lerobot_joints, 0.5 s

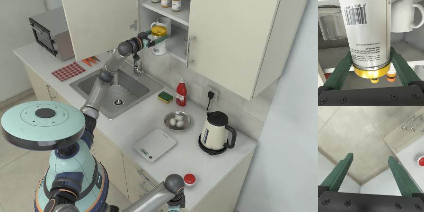R joints 129 35 -113 77 -60 98 -143, 484 -232 1197, 0 0 -100, 0 100 0, 80. L joints 142 66 -83 92 -144 92 -141, 425 551 1554, 70 72 -5, -72 70 0, 77. Torso joints 398. Camera 445 -757 2262, -2 74 -68, 100 2 -1
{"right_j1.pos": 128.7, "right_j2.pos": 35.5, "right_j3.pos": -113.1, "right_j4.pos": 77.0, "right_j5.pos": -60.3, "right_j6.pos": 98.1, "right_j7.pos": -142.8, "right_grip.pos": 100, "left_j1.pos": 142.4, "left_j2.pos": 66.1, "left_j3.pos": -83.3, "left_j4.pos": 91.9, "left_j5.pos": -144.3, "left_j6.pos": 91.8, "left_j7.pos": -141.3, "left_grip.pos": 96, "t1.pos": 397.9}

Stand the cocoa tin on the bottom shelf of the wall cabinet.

{"right_j1.pos": 128.7, "right_j2.pos": 35.6, "right_j3.pos": -113.1, "right_j4.pos": 77.1, "right_j5.pos": -60.3, "right_j6.pos": 98.1, "right_j7.pos": -142.8, "right_grip.pos": 100, "left_j1.pos": 136.8, "left_j2.pos": 62.8, "left_j3.pos": -84.6, "left_j4.pos": 74.2, "left_j5.pos": -146.1, "left_j6.pos": 75.8, "left_j7.pos": -144.4, "left_grip.pos": 84, "t1.pos": 398.0}
